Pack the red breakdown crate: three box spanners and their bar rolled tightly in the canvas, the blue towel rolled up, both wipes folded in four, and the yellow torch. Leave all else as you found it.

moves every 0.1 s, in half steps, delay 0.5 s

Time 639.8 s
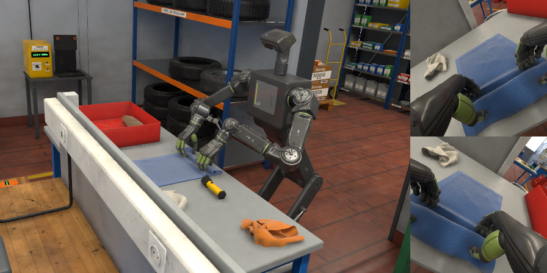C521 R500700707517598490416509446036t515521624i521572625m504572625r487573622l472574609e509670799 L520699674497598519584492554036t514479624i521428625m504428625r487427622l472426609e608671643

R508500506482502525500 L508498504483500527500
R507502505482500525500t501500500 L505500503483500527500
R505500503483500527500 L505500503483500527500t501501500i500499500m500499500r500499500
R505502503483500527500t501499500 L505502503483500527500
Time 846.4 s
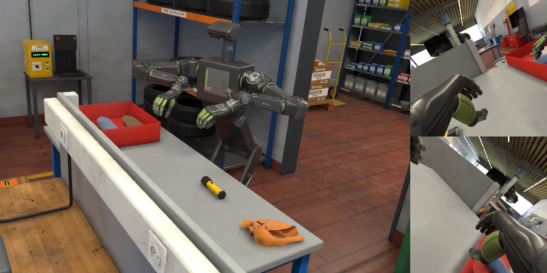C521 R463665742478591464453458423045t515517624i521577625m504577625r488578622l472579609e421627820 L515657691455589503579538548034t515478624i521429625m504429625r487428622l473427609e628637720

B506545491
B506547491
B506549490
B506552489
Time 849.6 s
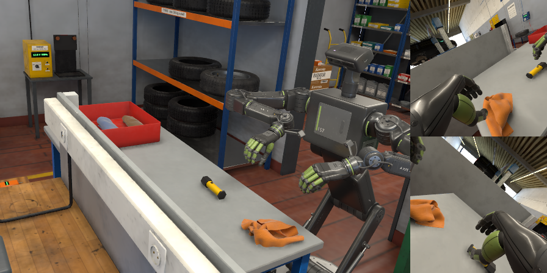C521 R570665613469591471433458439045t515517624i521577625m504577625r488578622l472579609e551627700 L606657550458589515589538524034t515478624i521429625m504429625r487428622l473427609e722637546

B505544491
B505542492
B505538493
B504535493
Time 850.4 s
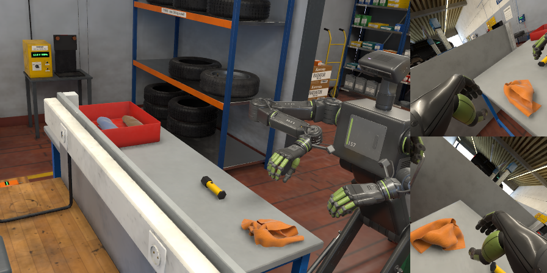C521 R588665581467591473430458443045t515517624i521577625m504577625r488578622l472579609e575627669 L620657516459589518591538519034t515478624i521429625m504429625r487428622l473427609e736637505

B503520496
B502516497
B501513498
B501510498
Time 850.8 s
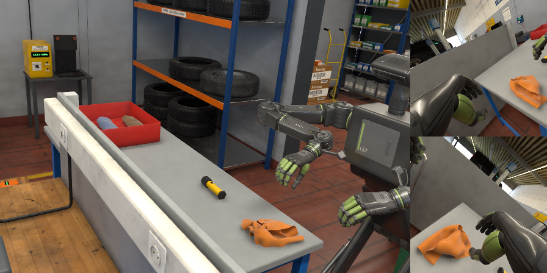C521 R594665571467591474429458444045t515517624i521577625m504577625r488578622l472579609e582627659 L625657504459589519591538517034t515478624i521429625m504429625r487428622l473427609e740637491

B501506498
hold
hold
hold
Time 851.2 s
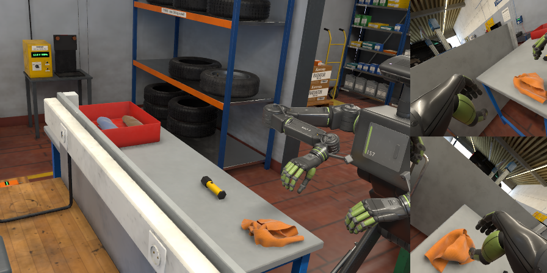C521 R597665563466591475428458445045t515517624i521577625m504577625r488578622l472579609e586627652 L627657497460589519591538516034t515478624i521429625m504429625r487428622l473427609e742637483

hold
hold
R511510504t500497500i500503500m500503500r500503500l500503500
R518522509498502501500t500494500i500506500m500505500r500505500l500506500
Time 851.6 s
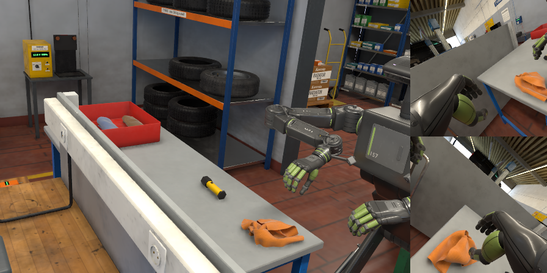C521 R598665561466591475428458446045t515517624i521577625m504577625r488578622l472579609e588627650 L628657495460589519591538516034t515478624i521429625m504429625r487428622l473427609e743637480

R522528511497504503500r500505500
R522528511t501495500i500504500m500504500r500505500l500504500
R522528511498502504500t501496500i500504500m500504500r500504500l500503500
R523528509498502504500t500495500i500505500m500505500r500505500l500503500
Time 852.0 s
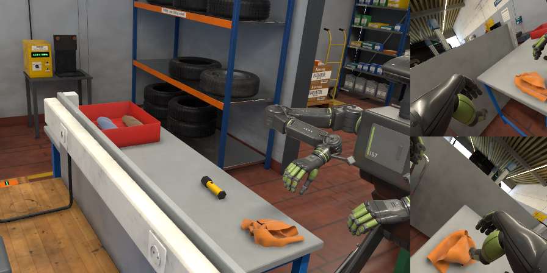C521 R598665562466591475428458446045t515517624i521577625m504577625r488578622l472579609e588627650 L628657495460589519591538515034t515478624i521429625m504429625r487428622l473427609e743637480

R522526508498502501500t500495500m500505500r500504500l500504499e503520485
R520528509498502501500t500495500i500504500m500505500r500504500e505518483
R522528511498504501500t500495500i500504500m500504500r500504500l500504499
R522528511498504501500t500495500i500505500m500505500r500505500l500506498
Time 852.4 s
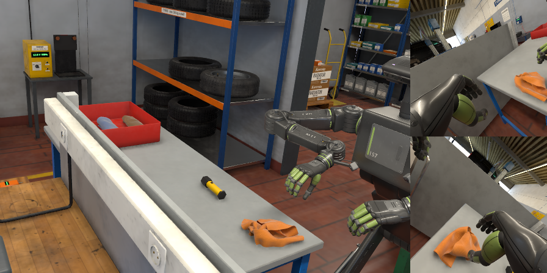C521 R602670563465590474427456447055t514512624i521582625m504582625r488582622l472585609e588632647 L628657495460589519591538516034t515478624i521429625m504429625r487428622l473427609e743637480

R520526509497502503500t500495500i500505500m500505500r500505500l500507498
R520528509498502504500t500495500i500505500m500505500r500505500l500506498
R522528508t500496500i499504500m500504500r500505500l500505498
R520528509498502501500t500495500i499505500m500505500r500505500l499506498
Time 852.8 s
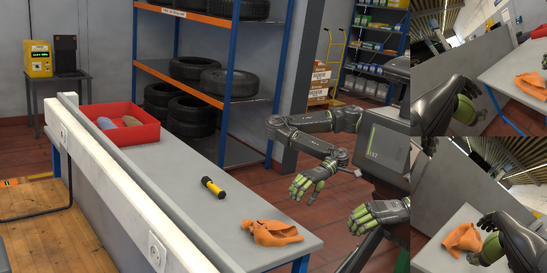C521 R607677565462589474427454449067t515506624i521587626m504588625r487588622l473588609e589637644 L628657495460589519591538516034t515478624i521429625m504429625r487428622l473427609e743637480

R518528509498502501500t500496500i500504500m500504500r500504500e510522487
R516528507498502501500t500495500i500505500m500505500r500505500l500504498e509518485
R512528506498502501500
R505530503t500496500i500503500m500504500r500504500l500504498
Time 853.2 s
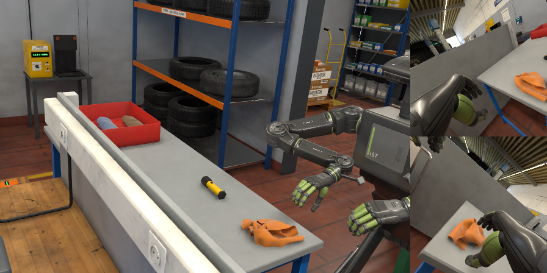C521 R611684566460588473427452451078t515500624i522594626m504594625r487594622l473594608e591644640 L628657495460589519591538516034t515478624i521429625m504429625r487428622l473427609e743637480

R503530503i500502500
R500530503t500497499i500503499m500504500r500504500l500503498
R498528501l500502499
R497526500t500497499i500503499m501503500r500503499l500502499e503506497
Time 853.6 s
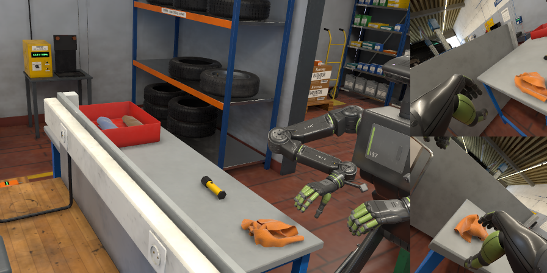C521 R615689567459587473427451453088t515495624i521599626m504598625r487599622l472598606e593649637 L628656495460589519591538516034t515478624i521429625m504429625r487428622l473427609e743637480

R496526498
R493524498
R493522498m500501500
R493520498
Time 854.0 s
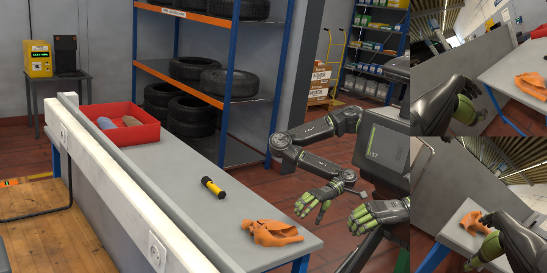C521 R616697568458587473427450453096t515491624i521603625m503603626r487604622l472602604e595653637 L628657495460589519591538516034t515478624i521429625m504429625r487428622l473427609e743637480

R490516498l500501500
R489514496
R491512495
R491510495
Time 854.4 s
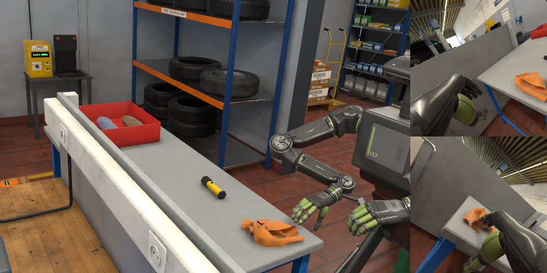C521 R615703567458587473427450453096t515488623i521606624m504606626r487607621l472604603e595655637 L628657495460589519591538516034t515478624i521429625m504429625r487428622l473427609e743637480

R488508494
R488506494
R488502494e498492494
R488500494
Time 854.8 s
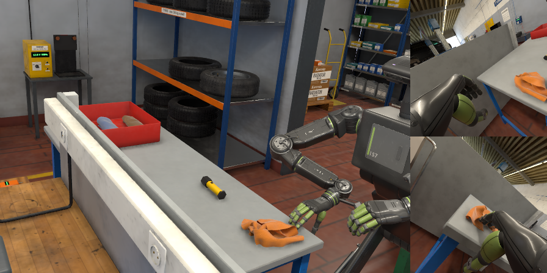C521 R612707566458587473427450453096t515488623i521606624m504606626r487607621l472603603e596656638 L628657495460589519591538516034t515478624i521429625m504429625r487428622l473427609e743637480

hold
R498498501
hold
hold
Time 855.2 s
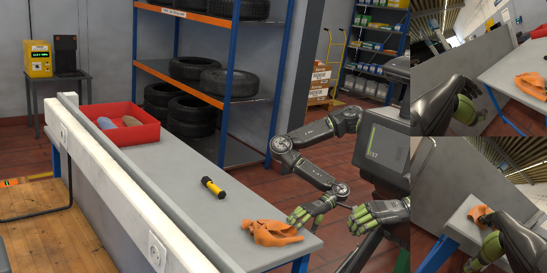C521 R610710564458587473427450453096t515488623i521606624m504606626r487607621l473603603e596657639 L628657495460589519591538516034t515478624i521429625m504429625r487428622l473427609e743637480

hold
hold
R499498506
R498498507
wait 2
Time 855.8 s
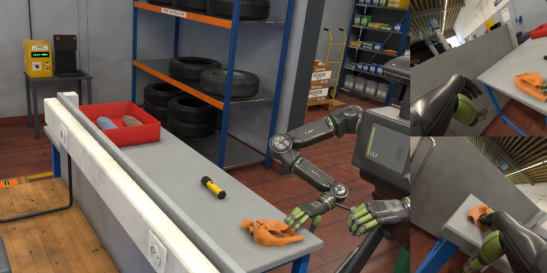C521 R608710563458587473427450453096t515488623i521606624m504606626r487607621l473603603e595655638 L628657495460589519591538516034t515478624i521429625m504429625r487428622l473427609e743637480

R512496508
R524494517
R526492520 L501498504
R524490519m500499500 L498498507500502500500
R519490520499500498500e500500500 L494500508498504501500
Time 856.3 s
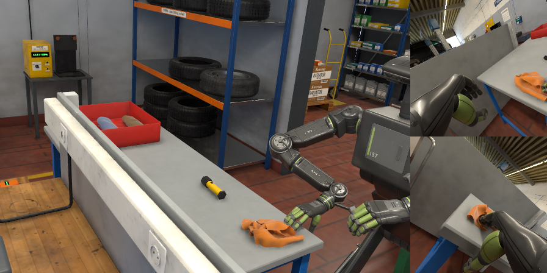C521 R608710563458587473427450453096t515488623i521606624m504606626r487607621l473603603e595655639 L628657495460589519591538516034t515478624i521429625m504429625r487428622l473427609e743637480

R512486518t500503501m500500499r500497500l500499500 L489502512497508503500i500499500m500499500r500499500l499499500
R505480516499498496500i500497501m500497500 L483504517498512504500
R501478517499496493500t500505501i500495501m500495500r500495500l499498501 L478506520498514504500t500501500
R495476519498496491500t500504501i500496501 L473510524497518505500
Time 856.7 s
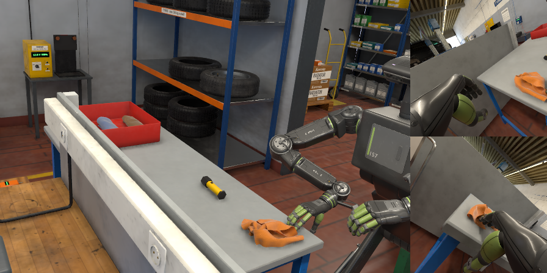C521 R612709566458587473427450453096t515488623i521606624m504606626r487607621l473603603e596657639 L628657495460589519591538516034t515478624i521429625m504429625r487428622l473427609e743637480

R491472518497498493500t500506501i500497501m500499500r500495500l499499500 L470510527495520507500l500499500
R490470516497498493500t500515502i500493502m500497500 L469510528495522507500
R488470517498496491500t500505500i500495500m500495500r500494500l500499501e488466536 L469510528496522508500i500499500m500499500r500499500
R488472517498496491500i500497499e489464537 L469510525496520508500
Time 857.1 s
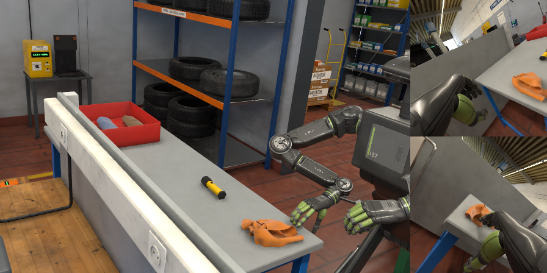C521 R615706569460587472426451453096t515490624i521605624m504605625r487604621l473600605e595656640 L625657497459589521591540510035t515478624i521428625m504428625r487428622l472426609e740638480

R490472519498496491500t500499499i500500499m500495500r500494500l499499501e492466540 L469512528495520507500t500501500
R490470519498496491500i500498499m500495500l500498501 L469512528495522507500
R487470519497496493500t500503500i500498500m500499500r500496500l500497501 L469512528495522507500l500499500
R480470519495496491500t500512501i500493501m500497500r500497500l500498501 L470512530498522507500
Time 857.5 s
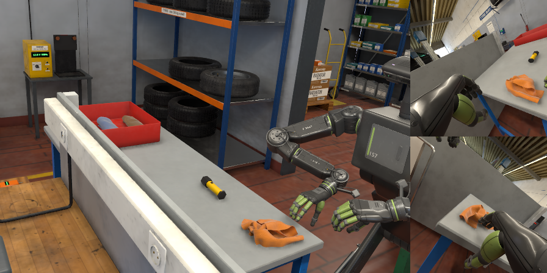C521 R613701573466589470424455452088t515497625i521600626m504601625r487599621l473595607e593651648 L619660502459588524590543495036t515478624i521428625m504428625r487427622l472425609e733643480

R474470521496496488500t500504500i500495500m500495500r500495500l500496501 L470516532499524508500
R468466524494494489500 L468518534499524508500
R465466526494492489500t500500499i500498499m500495500r500495500l500495501 L469518535500524510500
R459466528494492489500i500496500m500495500e528452588 L471522537500524510500
